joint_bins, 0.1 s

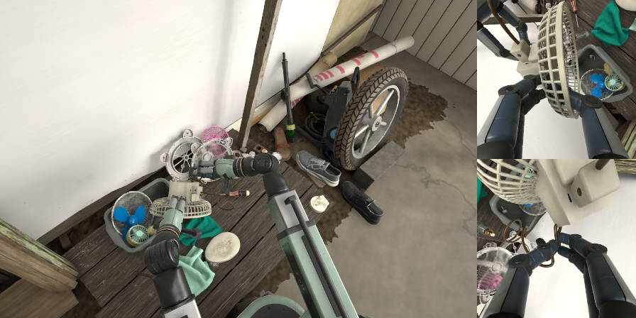R joints 21 100 74 50 -69 -74, 671 -222 491, 69 51 -52, 29 47 84, 0, tips 0 -5 145, 12 10 147, -12 8 147. L joints -18 107 40 21 -60 -44, 612 -91 510, 59 -52 -62, -24 62 -74, 0, tips 0 -4 139, 12 -21 148, -12 -14 145. Torso joints 19. Camera 250 83 1340, 36 -43 -82, -68 -72 8

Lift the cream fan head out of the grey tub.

128 128 128 128 128 128 0 128 128 128 128 129 129 128 129 129 128 128 128 128 128 128 0 128 128 128 128 128 128 128 128 128 128
